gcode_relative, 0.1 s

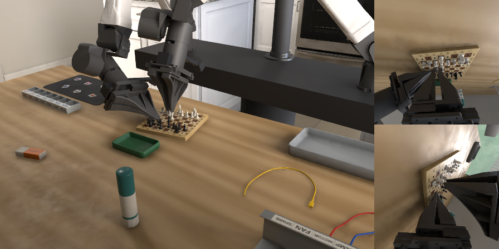R 397 -80 798, 12 85 -51, -14 52 84, 0. L 360 -65 813, 49 10 -87, -25 97 -3, 10. Camera 917 513 1159, -65 -62 -44, -68 74 -3

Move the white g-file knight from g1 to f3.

T2 G91 G1 X0.0 Y0.0 Z0.0 A0.0 B0.0 C0.0 S0.0
